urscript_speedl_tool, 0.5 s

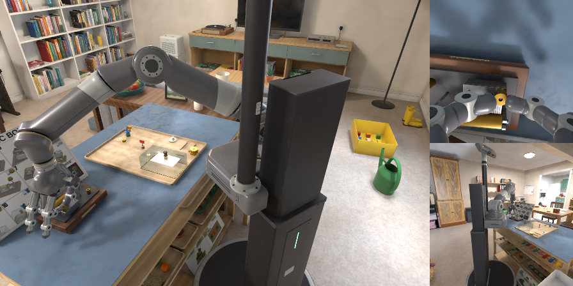R -514 692 678, 0 100 0, -30 0 -95, 10, tips 0 -19 158, 30 106 171, 0 15 160, -30 106 170. Base. Camera 1566, 0 54 84, 100 0 0

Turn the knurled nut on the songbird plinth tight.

speedl(in_tool([-0.002, 0.000, 0.000, 0.00, -0.01, 2.06]), a=5)
rq_move(255)
set_thumb([0.000, 0.004, -0.003])
set_index([0.000, -0.008, 0.004])
set_middle([0.000, -0.006, -0.004])
set_ring([0.000, -0.009, 0.006])
set_base([0.000, 0.000, 0.000])
